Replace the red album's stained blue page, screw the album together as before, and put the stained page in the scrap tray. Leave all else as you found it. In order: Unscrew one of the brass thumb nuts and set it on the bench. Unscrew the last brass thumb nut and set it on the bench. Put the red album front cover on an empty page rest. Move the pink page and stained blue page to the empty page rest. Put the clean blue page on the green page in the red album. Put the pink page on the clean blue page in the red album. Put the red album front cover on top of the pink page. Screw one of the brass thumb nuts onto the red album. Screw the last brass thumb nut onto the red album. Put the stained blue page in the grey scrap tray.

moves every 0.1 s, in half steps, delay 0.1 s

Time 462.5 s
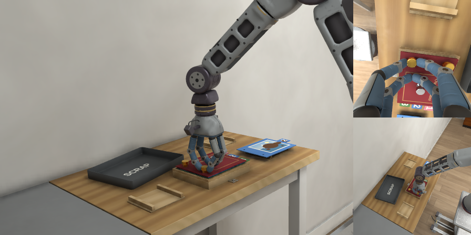C513 R514605547500600501429500570016t518484647i518516646m482506643r482494643e579485509

R503500480500628500500t501514495i500483494m500492497r500507497
R498500480500628500500t501514494i500483493r500508496
R494500482502628501500r500508497
R489500484502626501500t500513495m500493497r500507497
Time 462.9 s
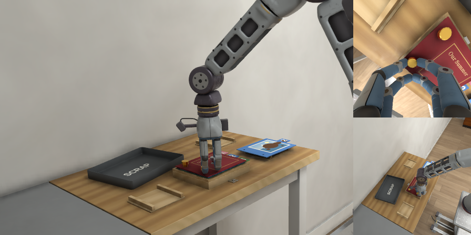C513 R515605543500600500511500599016t518485647i518516646m482506643r482494643e580484507

R488500485502626501500t500512495i500484493m500494497r500506497
R484500488500628500500
R482500491500628500500i500485494r500505498
R482500496500628500500
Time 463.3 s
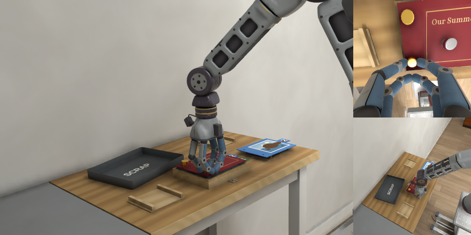C513 R513605540500600501584500554016t518485647i518516646m482506643r482494643e579484506

R482500498502620501500t500509497i500488496m500496498r500504498
R488500500500578500500t500503499i500496499m500499499r500502499
Rt500499500i500501500m500501500r500500499
R500500500500506500500r500499500
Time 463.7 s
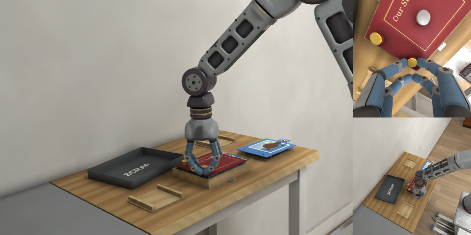C513 R510605539500600501598500480017t518484647i518517647m482506643r482494643e577485506

R500500500t500499500r500499500
Ri500501500m500501500r500499500
Rt500497500i500503500m500503500r500497500
Rt500494499i500507499m500510501r500491501
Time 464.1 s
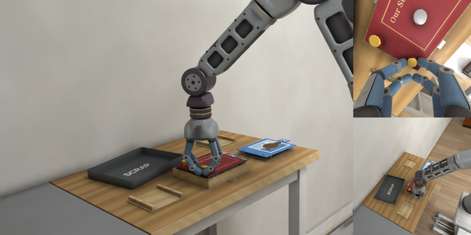C513 R510605539500600501597500477021t518482647i518519647m482508644r482492643e577485506

Rt500495499i500505500m500512502r500489502
Rm500510502r500490502
R500500500500492500500i500499500m500506502r500493502
R507500500500450500500m500504501
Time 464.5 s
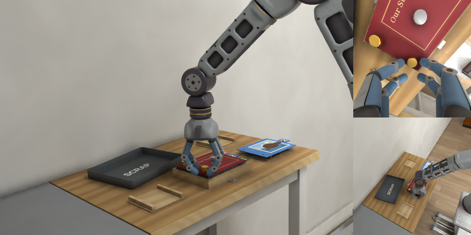C513 R510605539500600501597500478031t518477646i518524646m482519645r482481645e577485506

R516500500500404500500i500499500m500502501r500498501
R520500503500378500500
R516500508500374500500t500501500
R516502512500372500500
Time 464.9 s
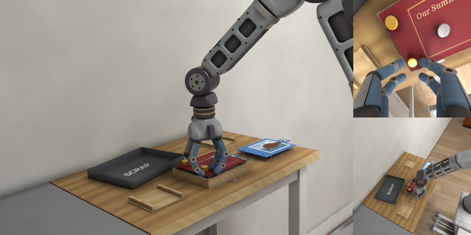C513 R512605540500600501591500542030t518477646i518523646m482522647r482478646e579484506

R514500516500372500500
R509500515500372500500
R506500518498374499500
R500500519498374499500
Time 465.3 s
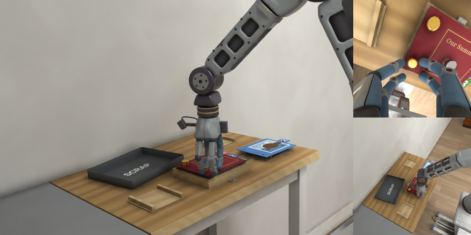C513 R515605543500600501523499597029t518478646i518523646m482522647r482478646e580484507

R497500520500374500500
R492500516500372500500
R488500516500372500500
R484500514500372500500
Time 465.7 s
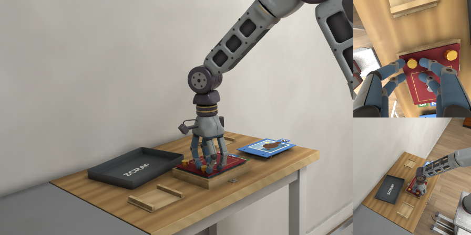C513 R514605546500600501439500579029t518478646i518523646m482522647r482478646e579484508

R485500509500372500500
R483500504500372500500
R481500500498374499500
R480500497498374499500
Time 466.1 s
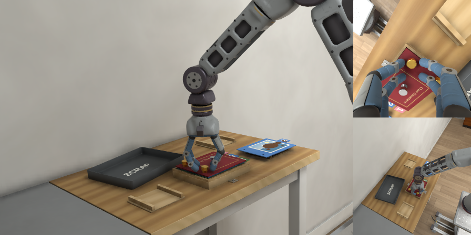C513 R511605548500600501400500501029t518478646i518523646m482522647r482478646e577486510

R481500493500372500500
R486498489499372502500
R488500485500374500500
R491502485500374500500
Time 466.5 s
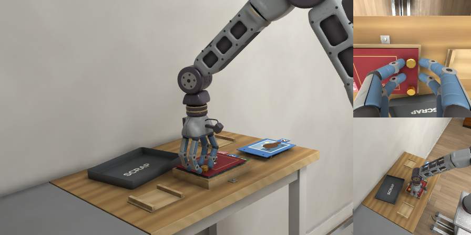C513 R507605547500600500437500423029t518478646i518523646m482522647r482478646e575487510

R494502482500372500500
R500500481498372499500
R503500480498374499500t500501500i500499500m500498500r500501500
R506500483500374500500t500504500i500495500m500495500r500504500
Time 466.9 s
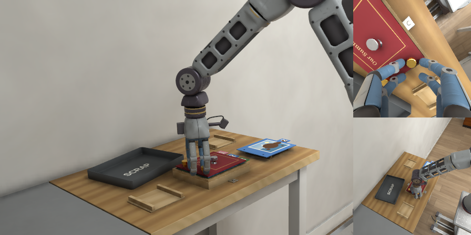C513 R506605543500600501521501402029t518478646i518523646m482522647r482478646e574487508

R509500485499382502500i500492500m500495500
R508498491499422502500t500504500i500495500m500495500r500504500
R504500498500468500500t500504500i500495500m500495500r500504500
R500500500t500501500i500499500m500496500r500504500
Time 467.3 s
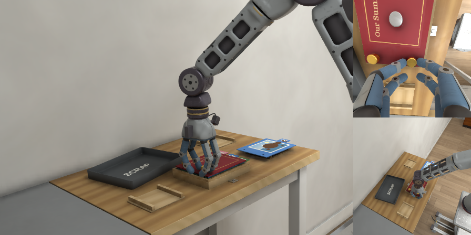C513 R508605540500600501577501437019t518482646i518517647m482517647r482482646e576485507

Rm500499500r500501500
R500500500500508500500t500510496i500484493m500485493r500514494
R495500504500544500500t500521491i500470485m500472485r500527486
R491500511500586500500t500526487i500463479m500468480r500532481
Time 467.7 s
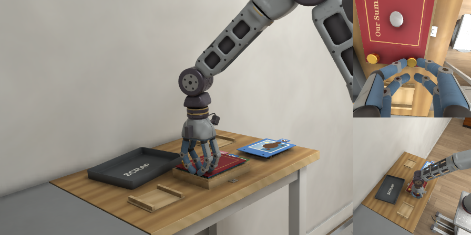C513 R508605540500600501575501434016t518484646i518515646m482506643r482492643e576485507

R491500515500610500500t500525487i500466480m500477485r500523486
R494500517500614500500t500524488i500467482m500478487r500522487
R498500518500614500500t500522490i500469484m500480489r500520489
R501500517500614500500t500521490i500470484r500519490
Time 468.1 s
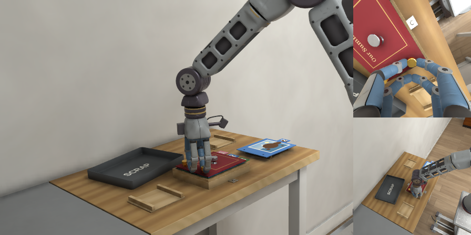C513 R506606544500600501509501400015t518485646i518515646m482504642r482494642e574486508

R505500515500614500500i500470485m500481489
R508500514500614500500t501520491i500471486m500482490r500518491
R511500513501616498500i500472486m500483490r500517491
R514500511501616498500t500519491m500483491
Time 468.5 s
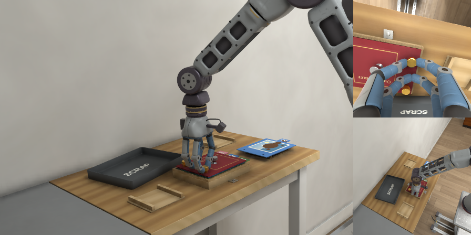C513 R507606547500600500435500424015t518484646i518515646m482504642r482494643e575487510

R515500507500614500500i500473487m500484491
R517498503500614500500t500519492r500516492
R516500500500614500500i500474488m500484492
R517500496502614501500t501518492
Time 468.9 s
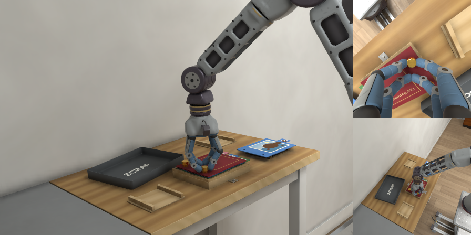C513 R510605548500600500400500495015t518484646i518515646m482504643r482494643e576486510

R516500493502614501500
R515500491500616500500i500475488m500485492r500515492
R513500487500616500500t500517492i500476489m500486492r500514493
R508500486500608500500
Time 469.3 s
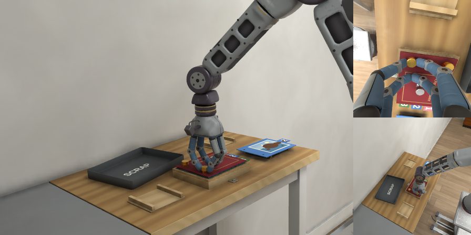C513 R514606547500600501435499576015t518484646i518515646m482504643r482493643e579485509

R504500490500570500500t500517493m500487493
R500500496t501517493
hold
R498500499500500500500
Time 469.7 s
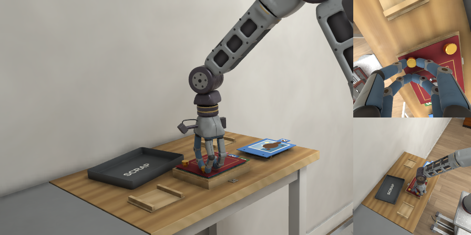C513 R515605546500600501461499592015t517484646i518515646m482504643r482493643e580484508

Rt501513495i500482493m500490495r500510495
Rt500504499i500494498m500496499r500504499
Rt500499500i500501500m500501500r500499500
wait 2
Rt500499500i500500499m500501500r500499500
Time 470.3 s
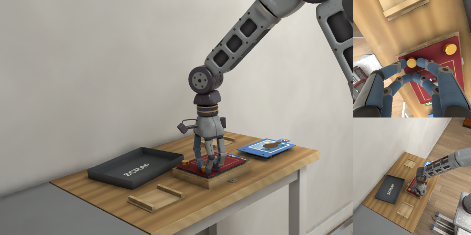C513 R515605546500600501461499592019t517482647i518517647m482506643r482491643e580484508

Rt500497500i500502500m500502500r500498500
Rt501493500i500507500m500510501r500491501
Rt501493500i500508500m500515502r500487502
Rt501496500i500506500m500514502r500488502
Rm500510502r500492502
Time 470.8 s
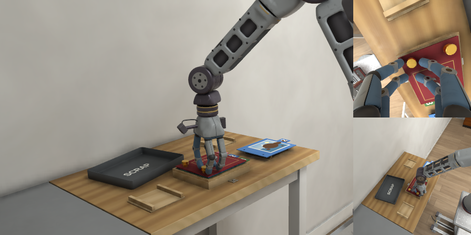C513 R515605546500600501461499592033t518475647i518524646m482517645r482482645e580484508

hold
R502496504t500499500i500501500m500504501r500496501
R520470521503498502500t500496500i500505500m500506500r500494500
R538446545506496506500t500492500i500508500m500509500r500491500
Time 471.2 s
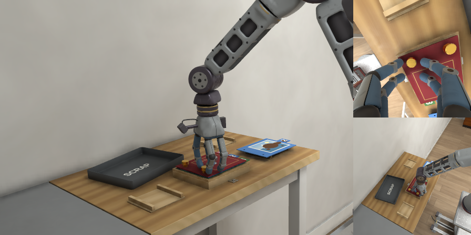C513 R515605546500600501461499592036t518474647i518526646m482525646r482475646e580484508

R557446563511492509500t500490500i500510500m500511500r500489500
R564466572516490512500t500489500i500511500m500512500r500488500
R570478578521488515500t500489500i500512500m500512500r500488500
R571484579523486516500t500489500i500512500m500512500r500488500
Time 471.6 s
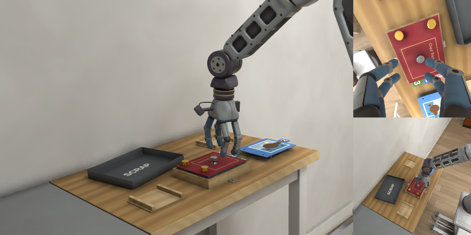C513 R527595559492599509456488589060t518461647i518537647m482538647r482462647e592480506

R571488579520486513500t500489500i500512500m500511500r500489500
R569492580515486507500t500490500i500511500m500511500r500489500
R567500581504486498500t500490500i500511500m500511500r500489500
R566506583495488490500t500489500i500511500m500512500r500488500
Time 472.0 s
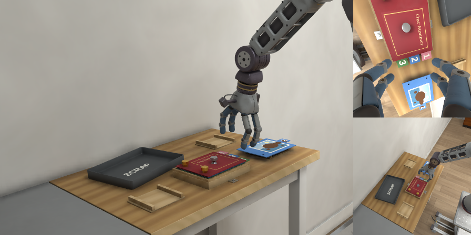C513 R541593576483597520449474582088t518448647i518552647m482552647r482448647e601477505

R566512583488488485500t500489500i500511500m500512500r500488500
R565514582483486482500t500489500i500511500m500511500r500489500
R565520582482486480500t500488500i500511500m500511500r500489500
R562526578484488481500t500491499i500511499m500510499r500489499
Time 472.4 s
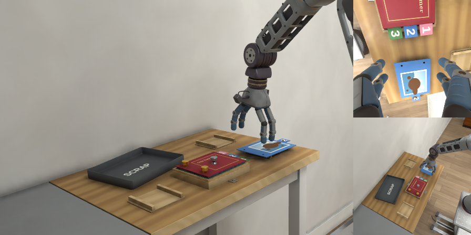C513 R557596595494600507438491578122t518430647i518568647m482569647r482431647e599482521

R555540567488492488500t500493498i500509498m500508498r500492498
R543550552493496493500t500496498
R524538529498498496500
R507516511
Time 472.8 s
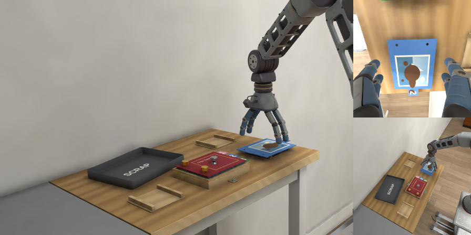C513 R566604605500600500435500576126t518424645i518577645m482576645r482424645e598487532

hold
hold
R498522499
R498542499
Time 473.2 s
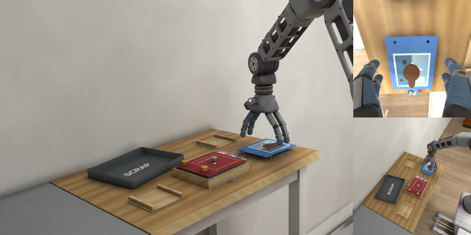C513 R566605606500600501434499575126t518423645i518577645m482576645r482423645e597488534

R498548499
R500534500
R500520500
hold
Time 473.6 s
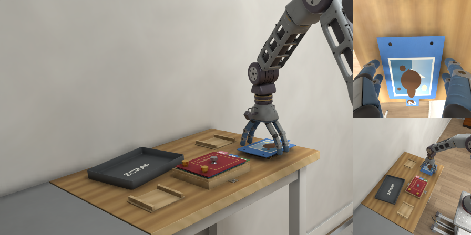C513 R566614606500600501434499575126t518423645i518577645m482576645r482423645e595491538

hold
Rt500506501i500498501
Rt500509502i500494502m500496502r500504502
Ri500491502m500493502r500508502
Rt500505500i500489500m500490501r500510501
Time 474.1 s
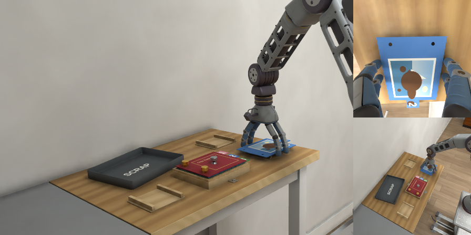C513 R566614606500600501434499575126t518430646i518573646m482575646r482425646e595491538

Rt500498500i500500501m500494500r500506500
Rt500501501i500497501m500498501r500503501
Rt500506502i500492503m500494503r500507503
Rt500505502m500492503
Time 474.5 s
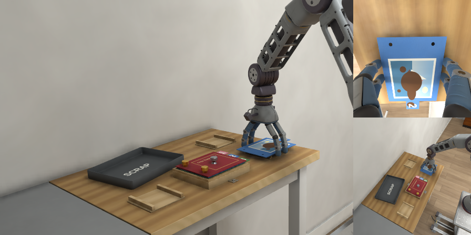C513 R566614606500600501434499575126t518429646i518571647m482571646r482429646e595491538

Rr500508503
hold
Rm500494502
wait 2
R492474498
R480444495
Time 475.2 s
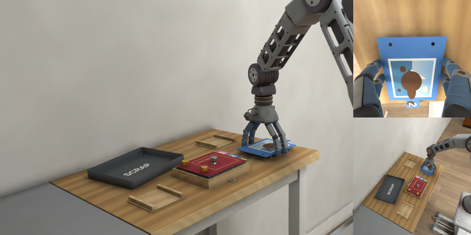C513 R566614606500600501434499575125t518430647i518570647m482570647r482430647e595491538

R459422487
R439422481
R416442477501498498500
R399470473501494498500
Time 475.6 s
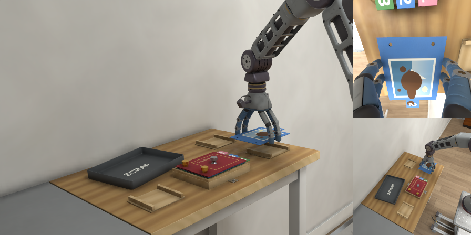C513 R558600603500600501434499576125t518430647i518570647m482570647r482430647e595487531

R391492468501492498500
R391498468501492498500
R389500467503492499500
R388502469503492499500i500492503r500507502
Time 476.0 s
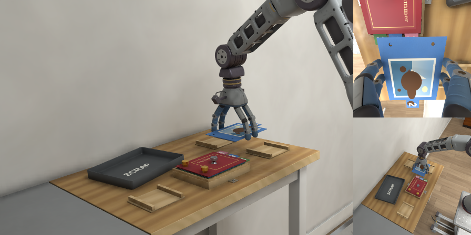C513 R537596597501600502431499572125t518430647i518570647m482570647r482430647e586489529

R389500467503494499500
R389502470501494498500
R391500468501492498500
R389500470503492499500
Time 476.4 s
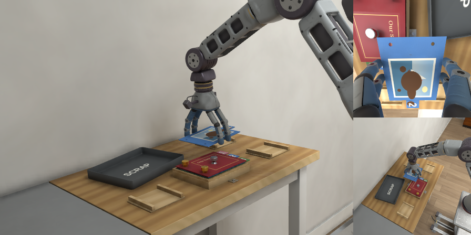C513 R514596591503600504428499569125t518430647i518570647m482570647r482430647e574494529

R388500469503492499500
R388500469503492499500
R389500467501492498500
R391500468501494498500
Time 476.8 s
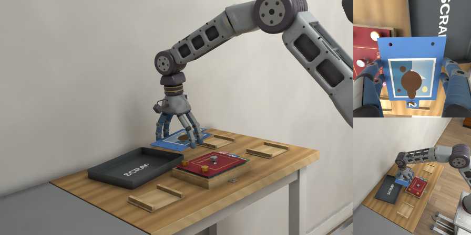C513 R491597584504600506424499565125t518430647i518570647m482570647r482430647e560502528

R390504470503494499500
R392510469503492499500
R406530473
R425552480
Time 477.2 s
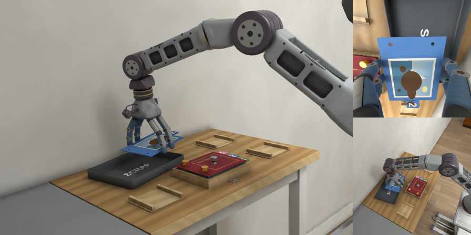C513 R468597578505600507421500561125t518430647i518570647m482570647r482430647e546515527

R446566485500498500500
R458568488
R476554493
R492536498t500503501i500493502m500496502r500505502
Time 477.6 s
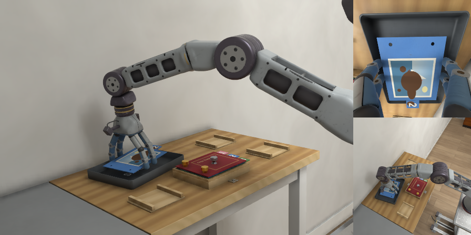C513 R456609574506600507420500559125t518430647i518570647m482570647r482430647e535529528

R500516500t500501501i500498501m500499501r500502501
Rt500499500i500501500m500501500r500499500
hold
Rt500499500i500501500m500501500r500499500
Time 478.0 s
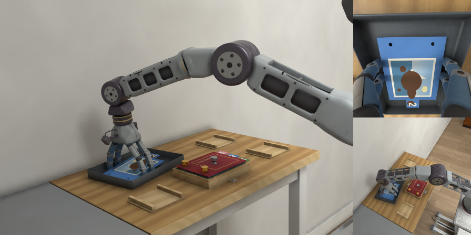C513 R454614574505600507420500559126t518429647i518571647m482571647r482429647e534531528

Rt500499500i500501500m500501500r500499500
Rt500497499i500503499m500503499r500497499
Rt500497499m500503499
hold
hold
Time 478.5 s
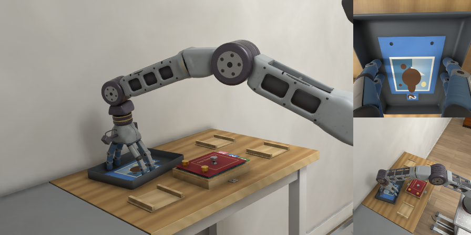C513 R455614574505600507420500559126t518425646i518574646m482574646r482426646e534531528

Rr500499500
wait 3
R500468500
R501434498t500499499i500501499m500501499r500499499
R510414495502500504500t500496497i500505497m500505497r500496497
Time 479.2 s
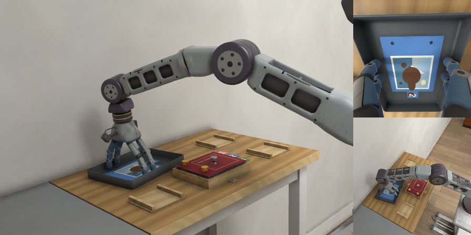C513 R455610574505600507420500559126t518425646i518575646m482575646r482425646e534530528

R523420489502500508500t500492495i500508495m500508495r500492495
R544424478503500514500t500490494i500510494m500510494r500490494
R558432470505500519500t500489493i500511493m500511493r500489493
R570434463505500522500t500489492i500512492m500512492r500488492
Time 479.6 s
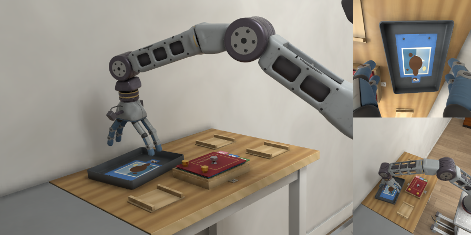C513 R460594571498600509420493559126t518415640i518584641m482584641r482416640e542516524

R572438462505500522500t500489491i500513492m500512492r500488492
R573438461505498522500t500489492i500513492m500513492r500487492
R572440462505498522500t500493494i500509494m500509494r500491494
R574440463507500523500
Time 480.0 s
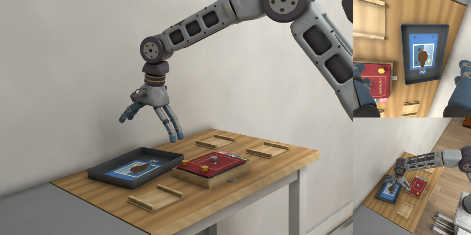C513 R475581563482597514422477558126t518401629i518600631m482600631r482400630e564494514

R569444465506500520500
R545464476503500514500
Rm500501499
R500502500
